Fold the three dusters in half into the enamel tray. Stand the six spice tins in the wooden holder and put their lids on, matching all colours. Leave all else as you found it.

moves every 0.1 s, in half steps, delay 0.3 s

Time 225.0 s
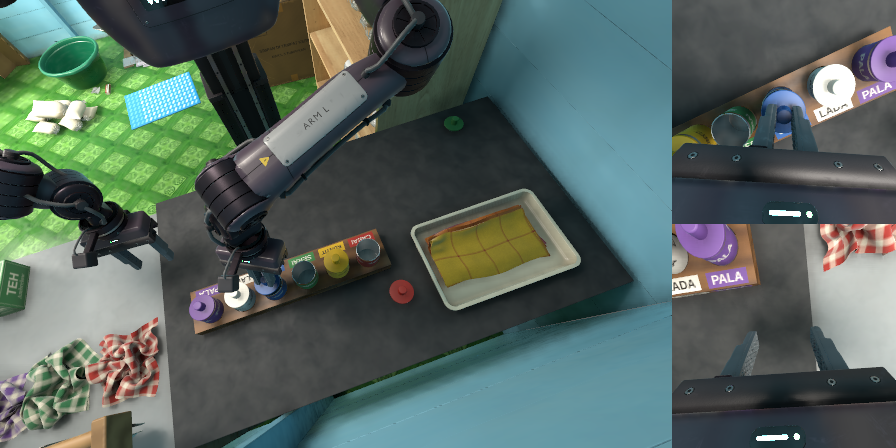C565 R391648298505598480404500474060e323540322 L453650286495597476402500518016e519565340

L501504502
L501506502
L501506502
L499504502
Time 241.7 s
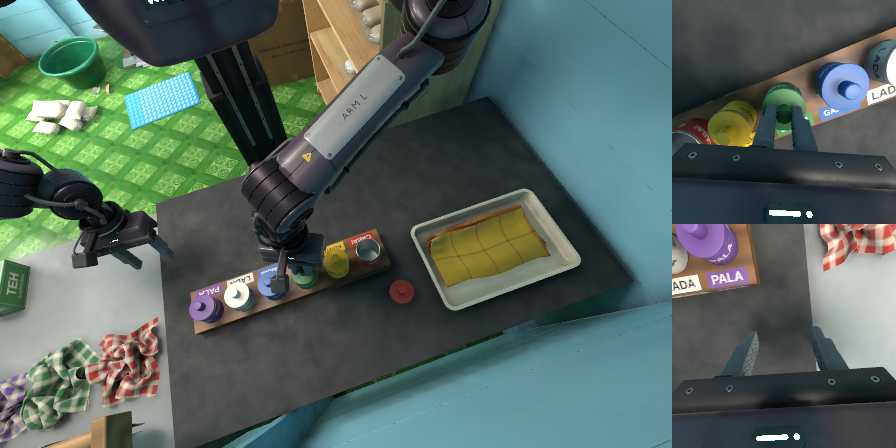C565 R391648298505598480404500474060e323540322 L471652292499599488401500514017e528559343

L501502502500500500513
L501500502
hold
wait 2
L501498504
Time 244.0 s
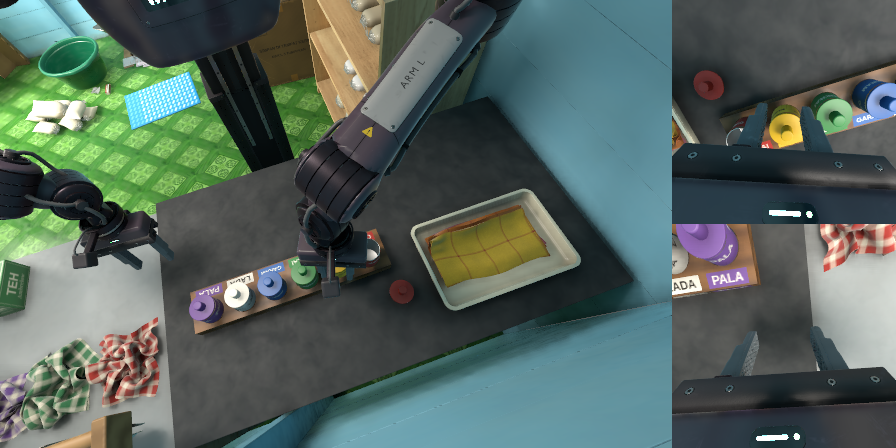C565 R391648298505598480404500474060e322540322 L494644286499599485400500505038e541553350

L564526502496494501500
L565526500496494501500
L561530499496494499500
L554536501498494499500
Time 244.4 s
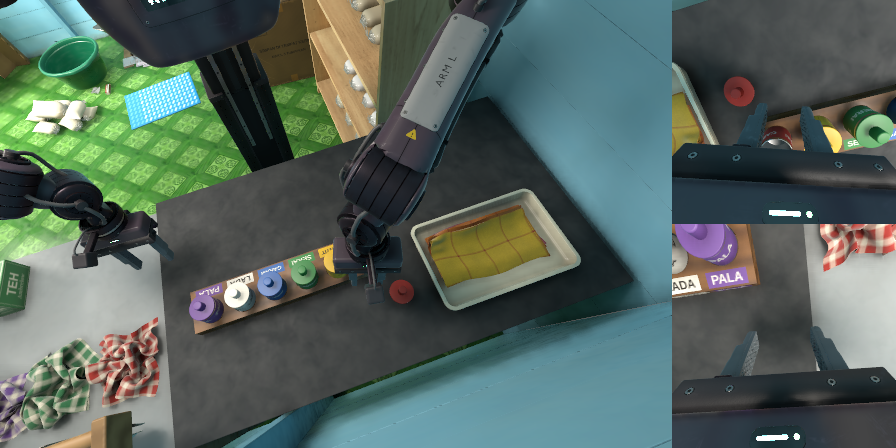C565 R391648298505598480404500474060e322540322 L508648285500599483400500500038e546553356

L541538501498494499500
L527538501
L518530503
L512520503500498500500
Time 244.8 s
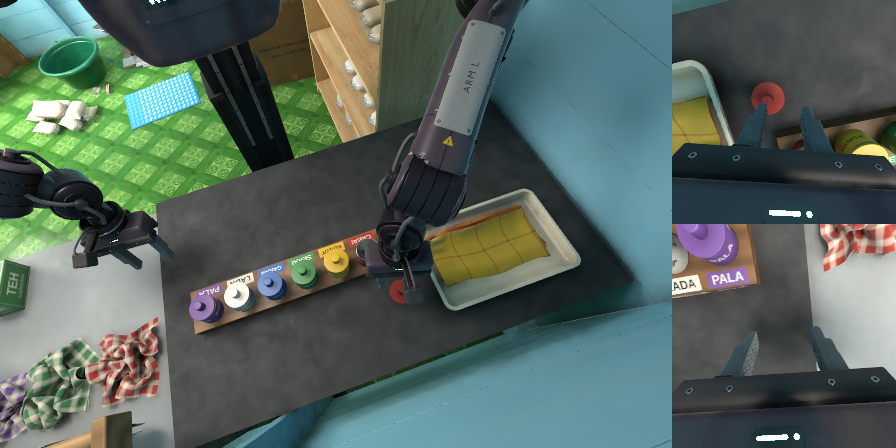C565 R391648298505598480404500474060e322539322 L521656284501598481400500495038e548556359

L505510504
L501502502
hold
hold
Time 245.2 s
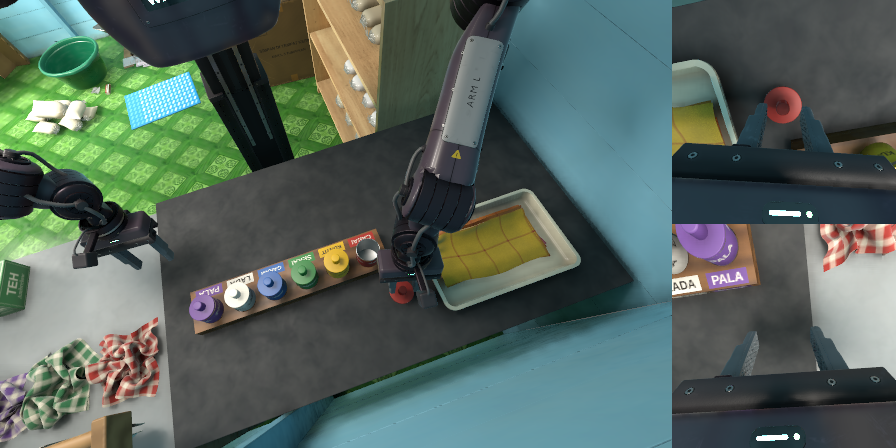C565 R391648298505598480404500474060e322539322 L524662284501598481400500494038e547559359

L501504502
L501508502
L499514502e493504496
L499516502498500501500e493504494
L501516504
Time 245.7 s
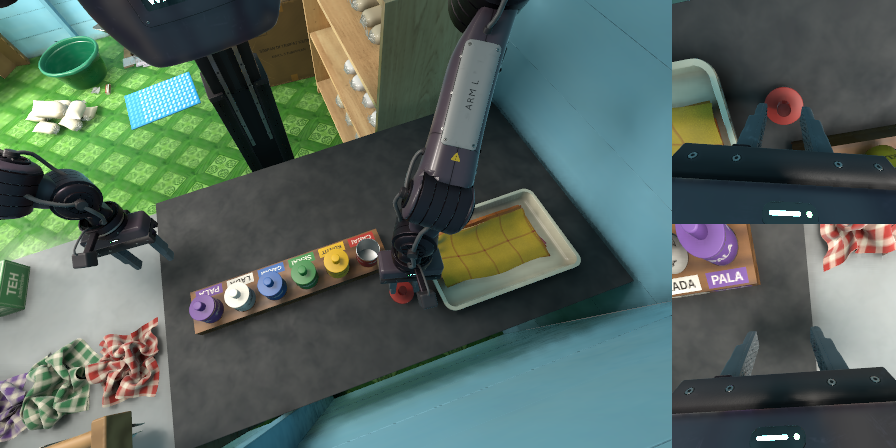C565 R391648298505598480404500474060e322539322 L525663284502598481400500494038e547559359

L501516504
L501516502
L499512502
hold
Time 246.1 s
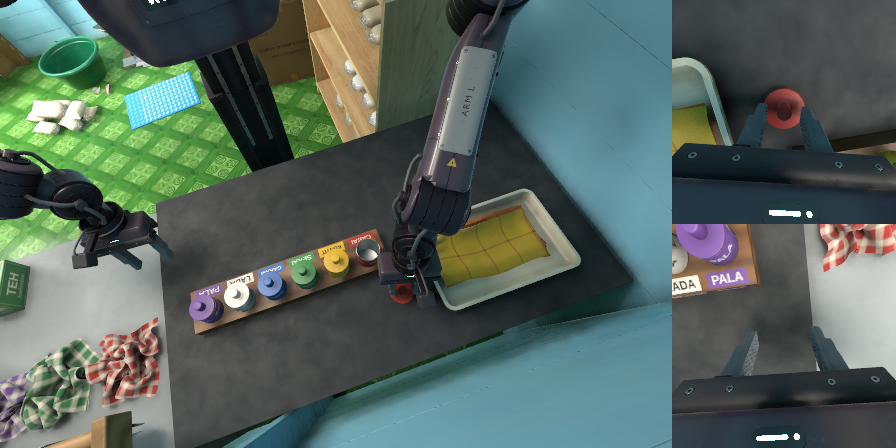C565 R391648298505598480404500474060e322539322 L525667284501598480400500494038e546560359

hold
L501498502498500499472
hold
L501498502500500500500
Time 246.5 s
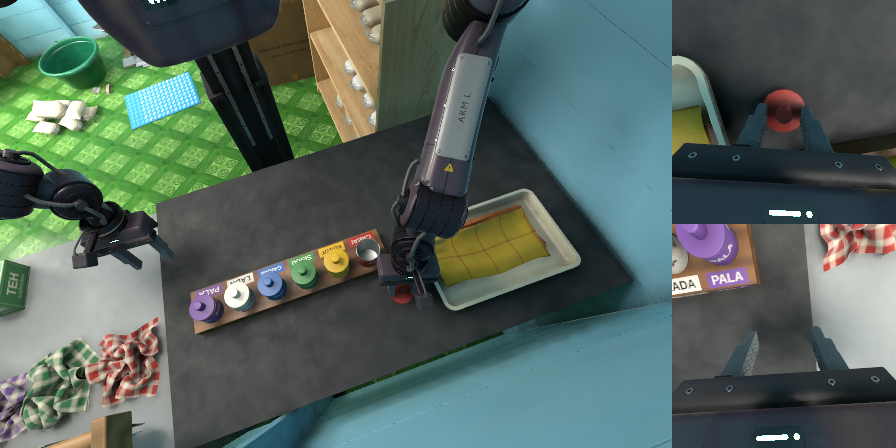C565 R391648298505598480404500474060e322539322 L524669284501598480400500494038e545561358

hold
hold
hold
hold
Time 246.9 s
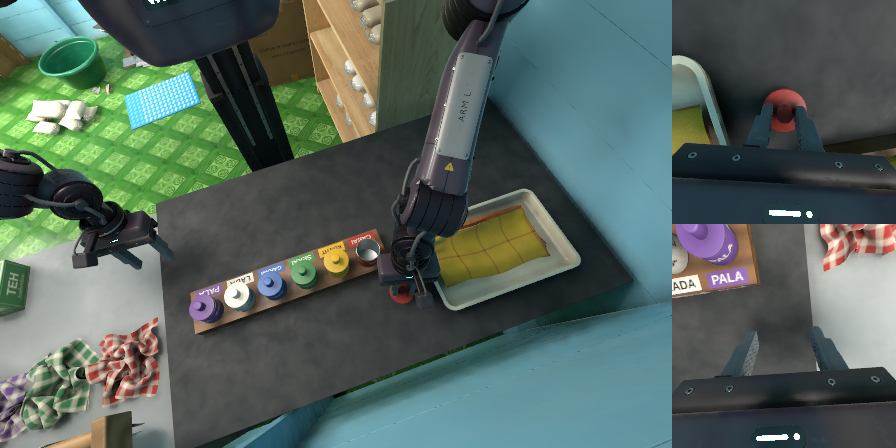C565 R391648298505598480404500474060e322539322 L525669284501598480400500494017e545561358

hold
L501490502
L499478502
L499464502
L499454504
L498448508
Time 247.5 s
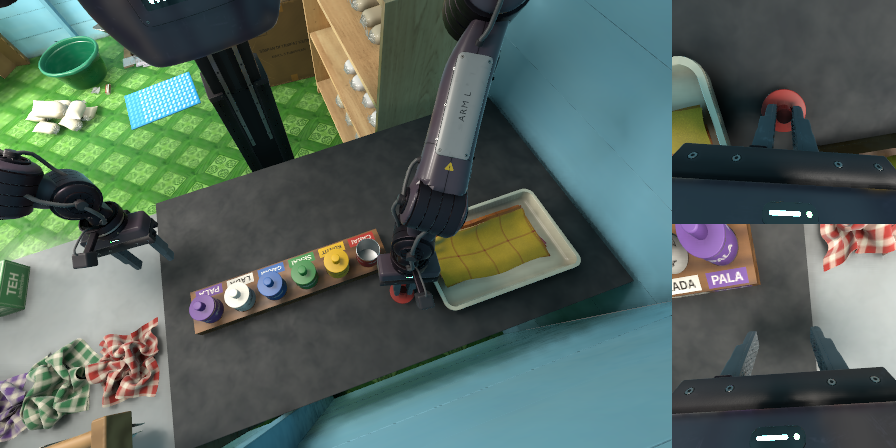C565 R391648298505598480404500474060e322539322 L525668284501598480400500494017e546560359

L492446512500502500500
L486448519e515472506
L481448522500502500500
L478454527
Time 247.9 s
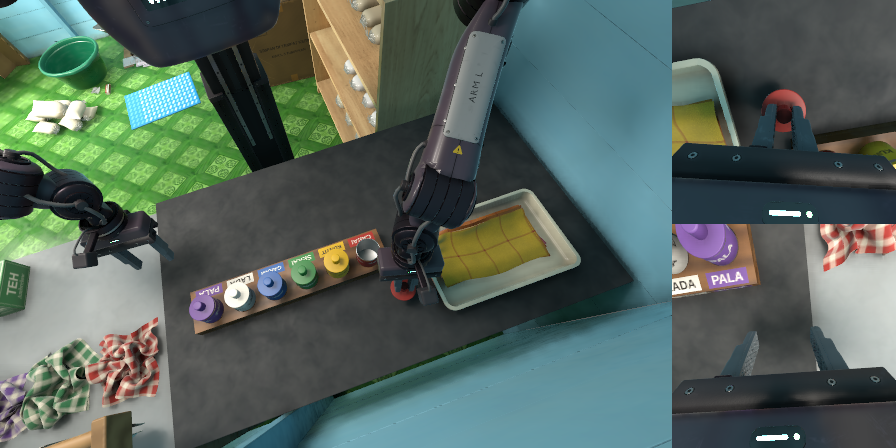C565 R391648298505598480404500474060e322539322 L524657285501598479400500494017e550556361

L473462530500502500500
L467478534500504500500
L463494542
L460502545502502501500
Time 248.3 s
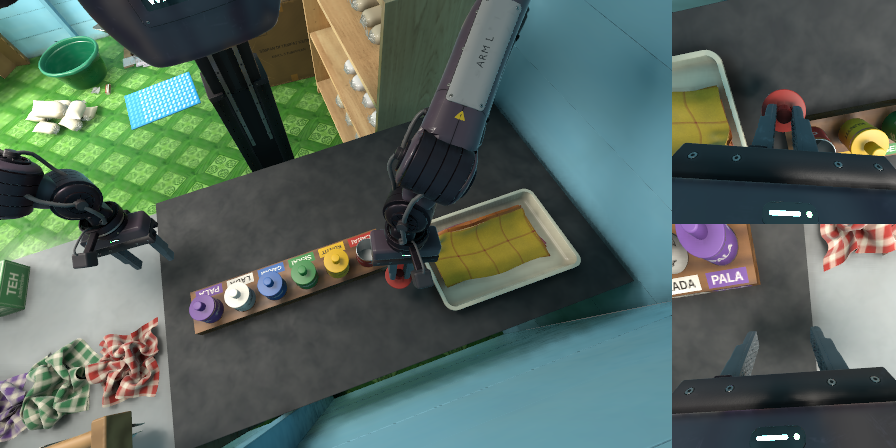C565 R391648298505598480404500474060e322540322 L519647290501598479400500495017e553551364

L463502543500502500500
L466506538500502500500
L472510532
L484514520499502502500e497502497
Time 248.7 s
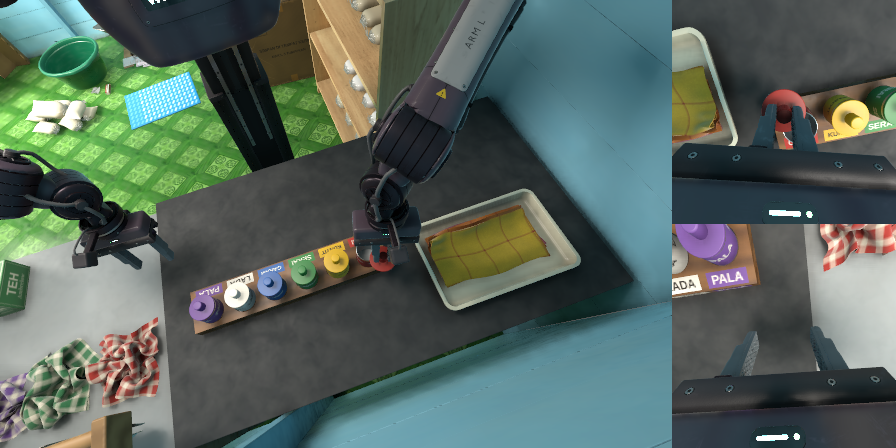C565 R391648298505598480404500474060e322540322 L511645298501598480400500497017e555552367

L493516509e497502497
L499508504
L501502502500500500500
hold
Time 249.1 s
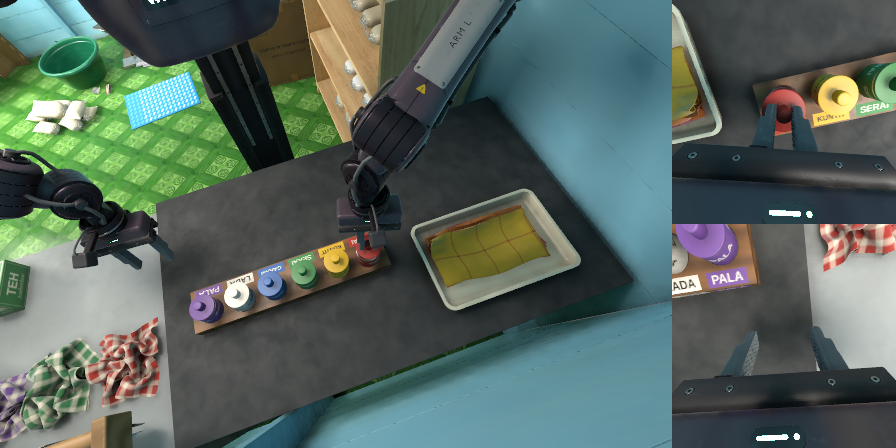C565 R391648298505598480404500474060e322539322 L506648304500598480400500499017e555553367

hold
L499500504
L501502502
L501504502
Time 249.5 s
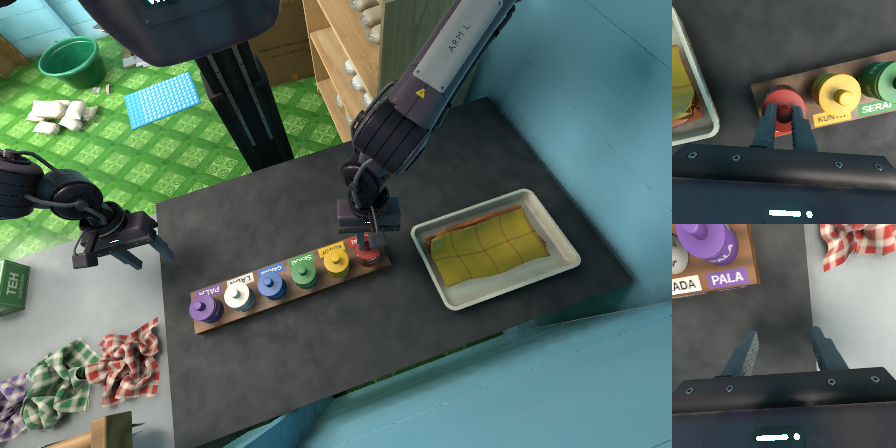C565 R391648298505598480404500474060e322539322 L506649304500598480400500499017e554553367

L501506502
L501506502
L501506502
L499504502
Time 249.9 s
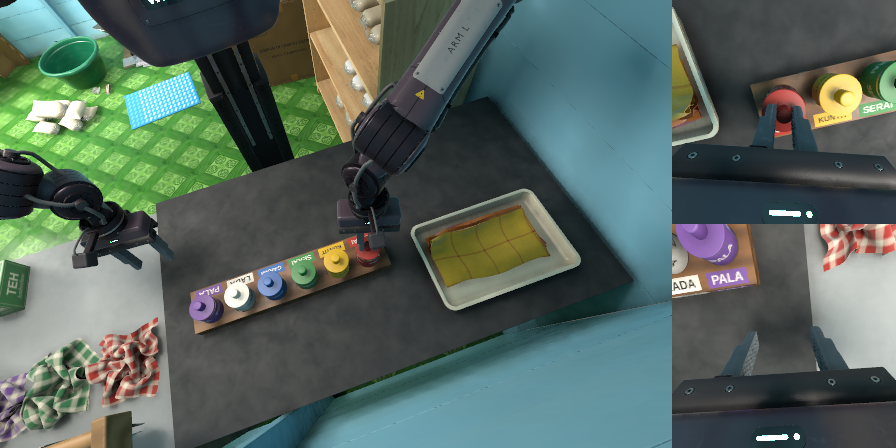C565 R391648298505598480404500474060e322539322 L506650304500598480400500499017e554554367

L499502502
L501502502
L501504502
L501504502
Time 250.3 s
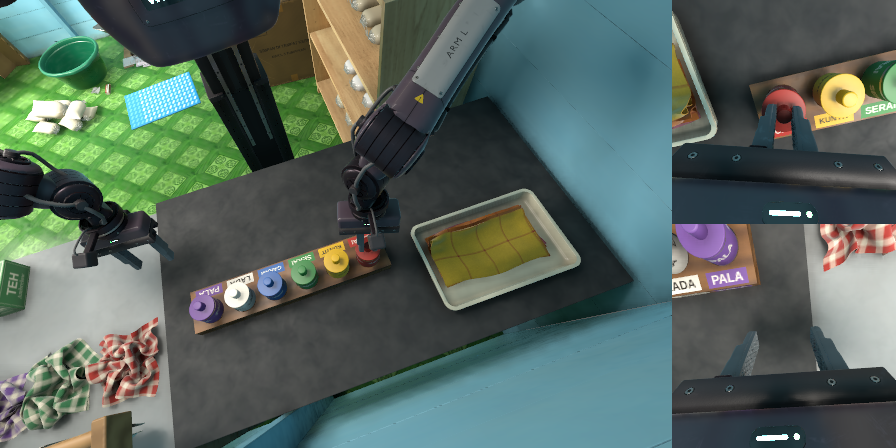C565 R391648298505598480404500474060e322539322 L506651304500598480400500499017e554554367

L499504502
hold
hold
L501500502500500500513
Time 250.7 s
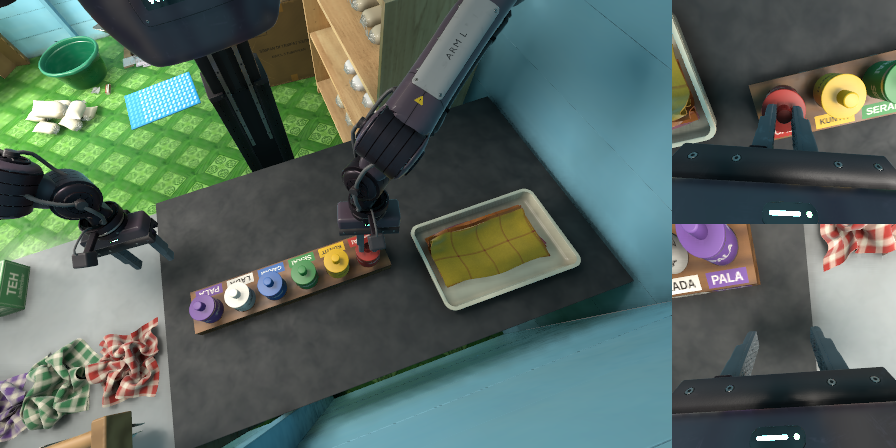C565 R391648298505598480404500474060e322539322 L506652304500598480400500499017e554555367

hold
L501498502
hold
hold
hold
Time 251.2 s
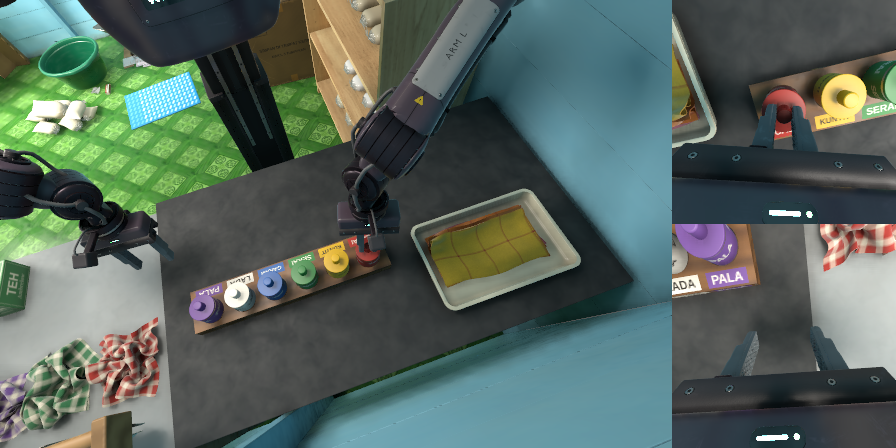C565 R391648298505598480404500474060e322540322 L506652304500598480400500499029e554555367

hold
hold
L499488502
L499476502
L501464504
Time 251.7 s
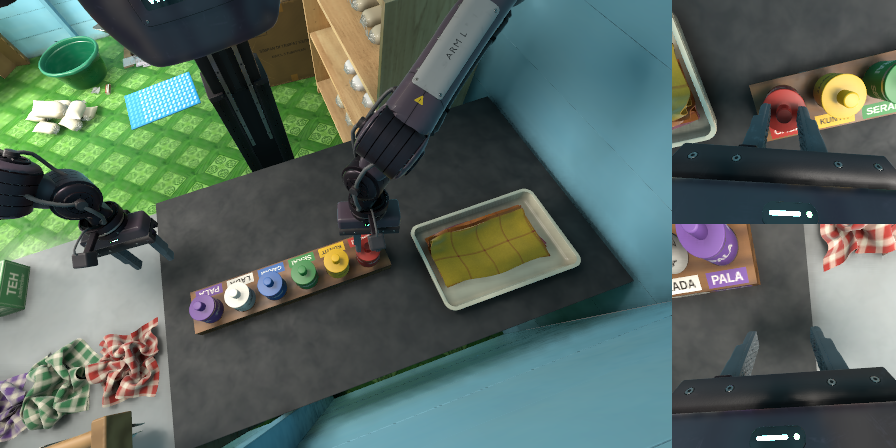C565 R391648298505598480404500474060e322539322 L506652304500598480400500499030e554555367

L501456513500500500507
L501458527498496499500
L503466540498494499512
L502474551498494499500
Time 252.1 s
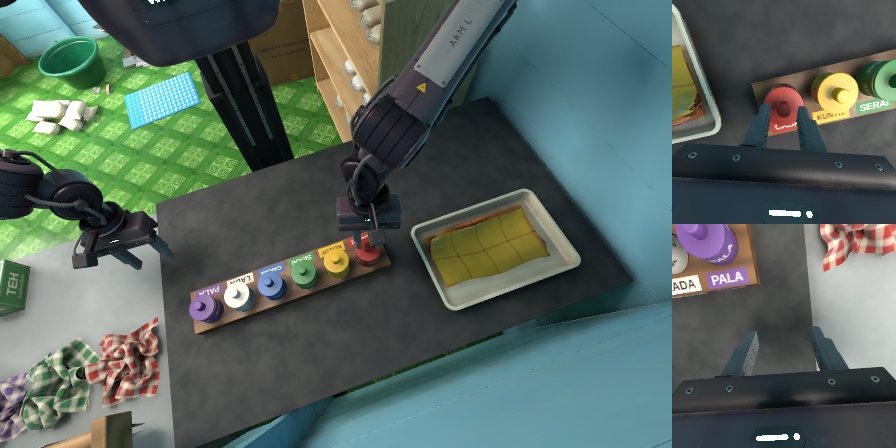C565 R391648298505598480404500474060e322539322 L506645305500598480400500499030e556552369

L501476556498492499509e518486532
L503476557498492499500e516482532
L503476557498494499506
L503476557498494499500
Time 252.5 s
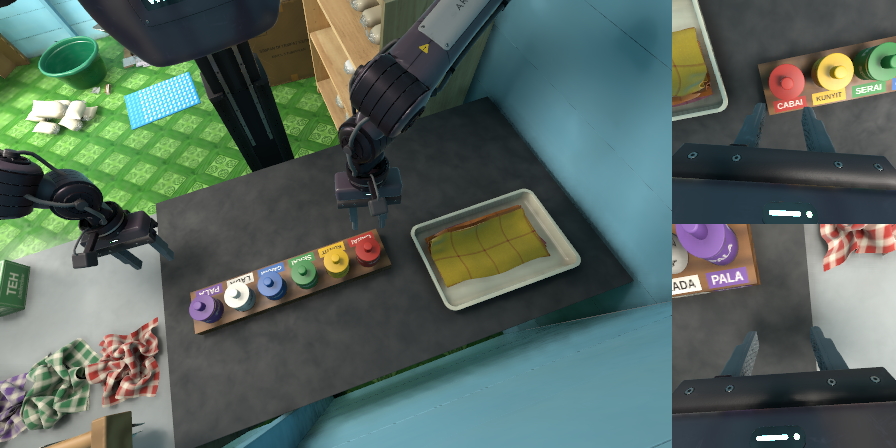C565 R391648298505598480404500474060e322539322 L506638315502597478400500493047e560549376

L503476557498492499505
L502478552498492499500
L500480550500494500500
L501484540499496502500
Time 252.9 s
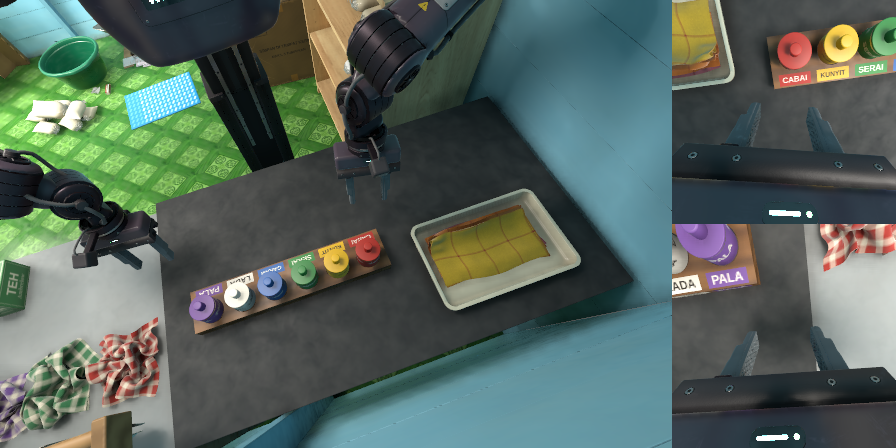C565 R391648298505598480404500474060e322539322 L507633327504597476401501488058e563546385

L501488527500496500500
L500494515500498500500
L499498504500500500503
hold
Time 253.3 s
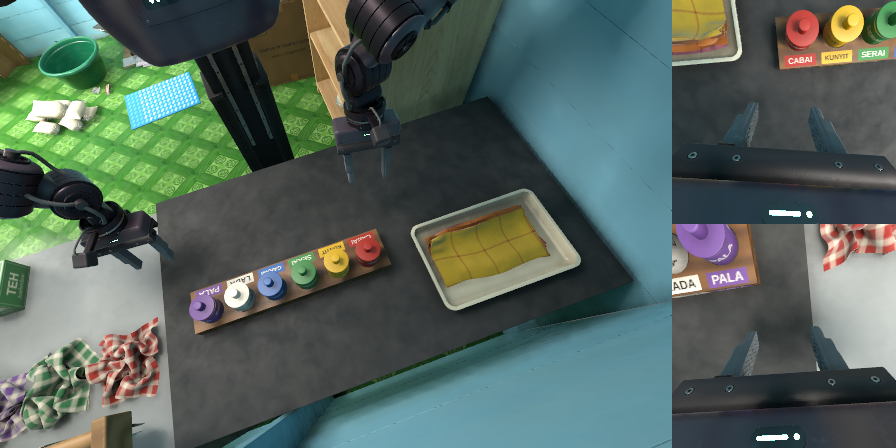C565 R391648298505598480404500474060e322540322 L507629335504597476401500484058e565545391

hold
hold
hold
hold
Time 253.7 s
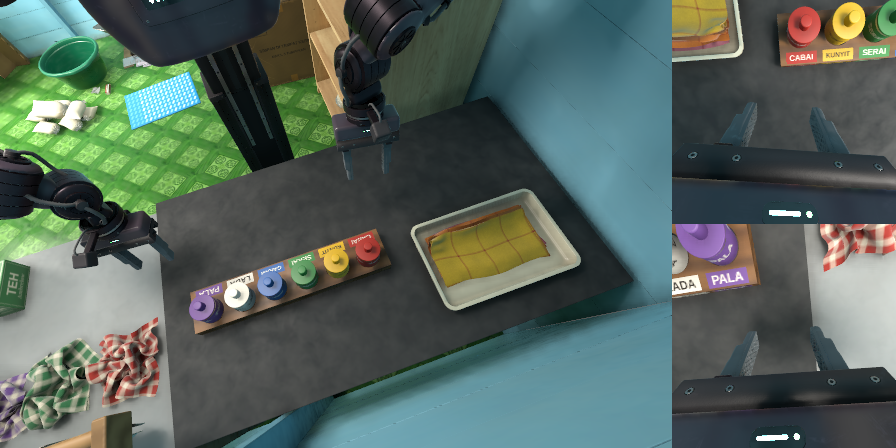C565 R391648298505598480404500474060e323540322 L507629336504597476401500484061e565545391

hold
hold
hold
hold
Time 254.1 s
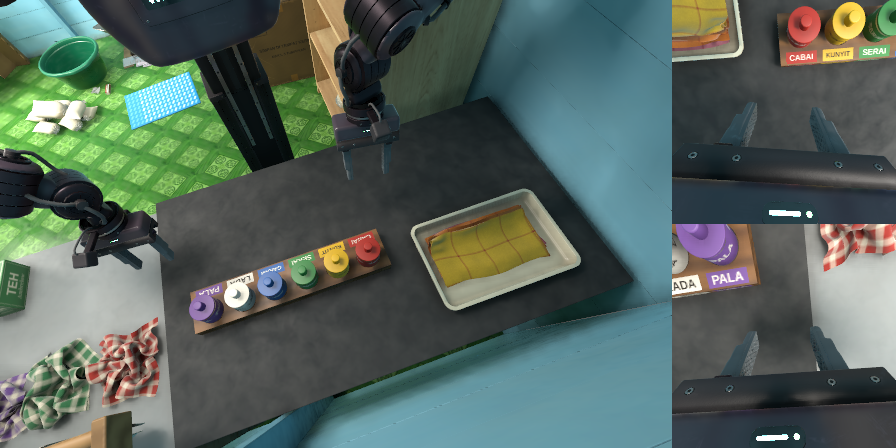C565 R391648298505598480404500474060e322540322 L507629336504597476401500484061e565545391

hold
hold
hold
hold
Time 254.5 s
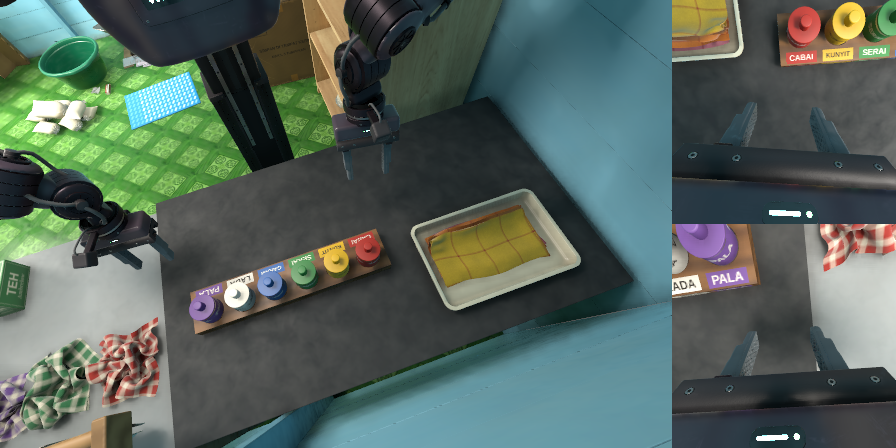C565 R391648298505598480404500474060e322540322 L507629336504597476401500484061e565545391

done
